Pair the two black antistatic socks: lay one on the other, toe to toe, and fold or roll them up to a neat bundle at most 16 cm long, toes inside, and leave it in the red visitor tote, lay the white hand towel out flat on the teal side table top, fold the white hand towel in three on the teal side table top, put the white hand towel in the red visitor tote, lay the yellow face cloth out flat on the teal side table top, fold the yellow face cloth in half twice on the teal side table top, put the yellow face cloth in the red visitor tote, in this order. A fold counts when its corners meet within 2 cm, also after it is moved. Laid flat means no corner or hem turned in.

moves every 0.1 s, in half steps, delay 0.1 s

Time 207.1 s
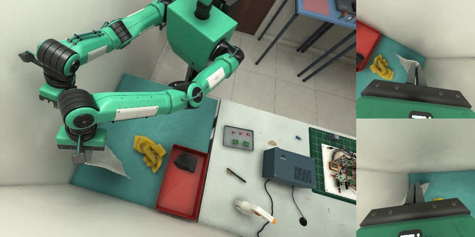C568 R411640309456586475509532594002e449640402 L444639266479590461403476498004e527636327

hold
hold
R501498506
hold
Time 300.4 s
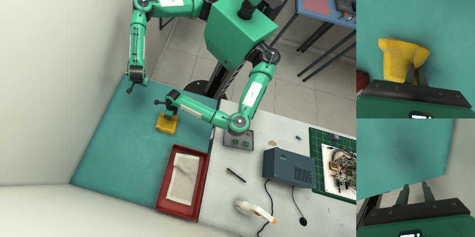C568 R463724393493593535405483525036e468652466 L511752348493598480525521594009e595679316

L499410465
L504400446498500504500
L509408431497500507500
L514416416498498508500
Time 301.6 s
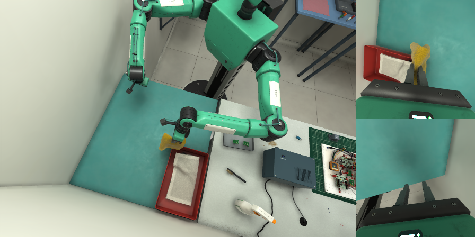C568 R463724393493593535405483525036e468652466 L518706296479595476519528594009e622658306

L521496383495498510500
L520498381495498510500
L520498381495498510500
L520498381493498511500
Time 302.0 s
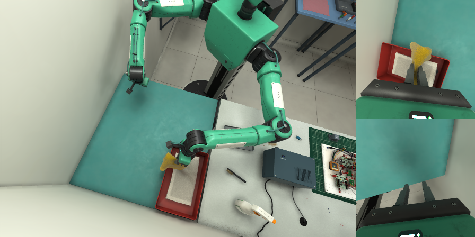C568 R464724393493593535405483525036e468652466 L522706270473592473516532593009e629660305

Re501506494 L521498383493498511500e491504501
L520496384495498510500
L519498387494498509500
L514520402496500505500
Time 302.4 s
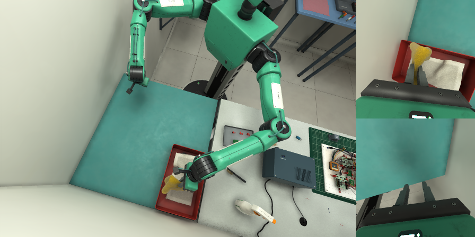C568 R464724393493593535405483525036e468652466 L527707240466589470513536592009e627662305

L510542421501500502500
L504570453504500495500
L500588486505502492500
L503588517499502491500
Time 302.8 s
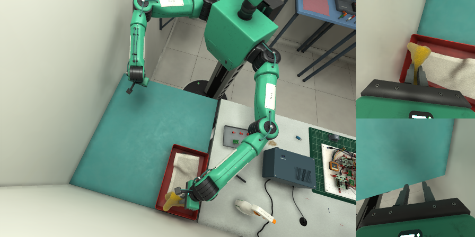C568 R463724393493593535405483525036e468652466 L528718228467590473514533593009e618666306

L508576540495500492500
L514560553490500495500
L514552560486500497500
L514546560482500497500
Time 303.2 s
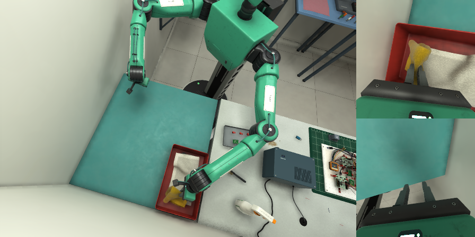C568 R464724393493593535405483525036e468652466 L530734236471590468516538591009e622673306

L512540556480500498500
L511532552480500498500
L510526546483500499500
L507516534487500498500
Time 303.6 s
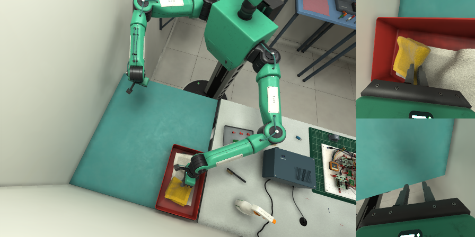C568 R464724393493593535405483525036e468652466 L533743247473585455516550585009e633674305

L505508523490500499500
hold
hold
hold
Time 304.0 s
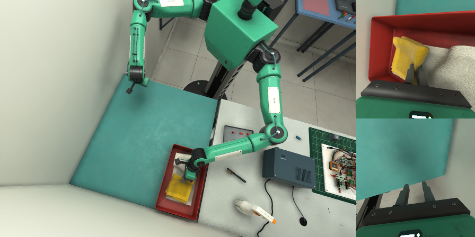C568 R464724393493593535405483525036e468652466 L534745251473583450516555582009e636675305

hold
hold
L500496504
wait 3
L499490503500500500536
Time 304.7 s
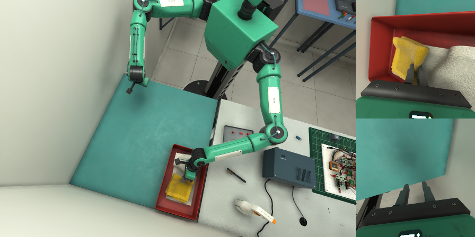C568 R464724393493593535405483525036e468652466 L534745251473583451517555582009e636675305

L499484503
L502482503
L502484503
L499488503
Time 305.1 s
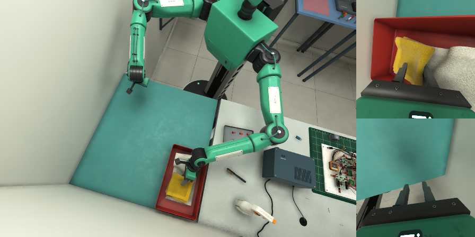C568 R464724393493593535405483525036e468652466 L534743251473583451516554582045e636675305

L499494503
hold
hold
L503492512498500501500
L505484520
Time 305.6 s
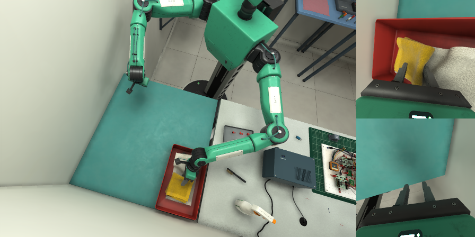C568 R464724393493593535405483525036e468652466 L534742251473583451517554582045e636674305

L508464528
L509444534
L511426540e515468498
L514418545
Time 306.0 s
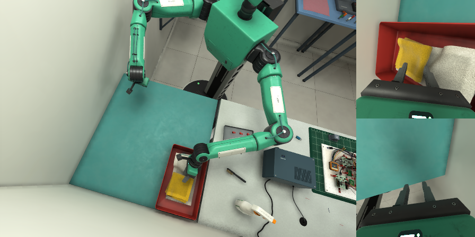C568 R464724393493593535405483525036e468652466 L535733257473582450516555582045e642669304

L523432563
L528454584
L533466595
L535474594
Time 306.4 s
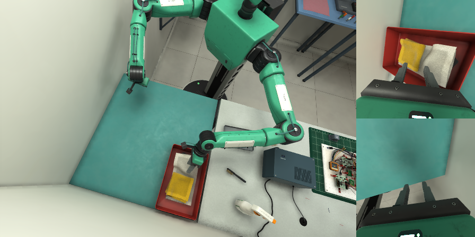C568 R464724393493593535405483525036e468652466 L541720271473582450516555582045e650665305

L528482575
L516488549
L508494524
hold
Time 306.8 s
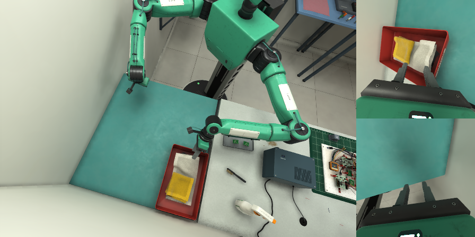C568 R464724393493593535405483525036e468652466 L546717285473582450516555582045e654665305

hold
hold
L500498504
hold
hold
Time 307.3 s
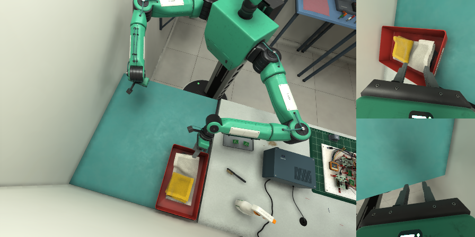C568 R464724393493593535405483525036e468652466 L546717285473582450516555582045e654665305

hold
hold
hold
hold
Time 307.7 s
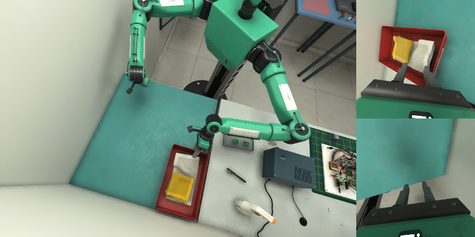C568 R464724393493593535405483525036e468652466 L546717285473582450516555582045e654665305

hold
hold
hold
hold
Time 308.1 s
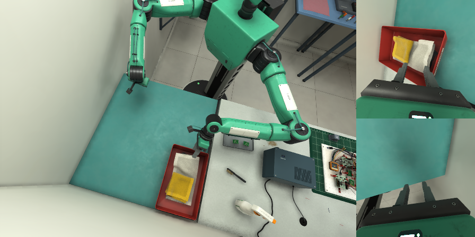C568 R464724393493593535405483525036e468652466 L546717285473582450516555582045e654665305

done
